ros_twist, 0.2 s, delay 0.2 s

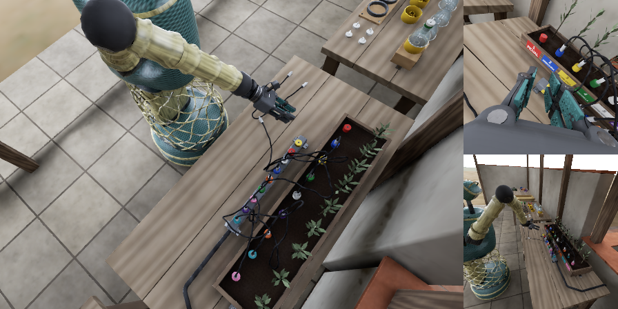R 720 -29 152, 77 29 -58, 43 -90 12, 26. Camera 930 -606 1100, -28 30 -91, 81 59 -5

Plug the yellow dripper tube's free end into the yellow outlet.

twist: {linear: {x: -0.054, y: 0.008, z: -0.001}, angular: {x: -0.96, y: 0.19, z: 1.52}}
gripper: {position: 0.026}
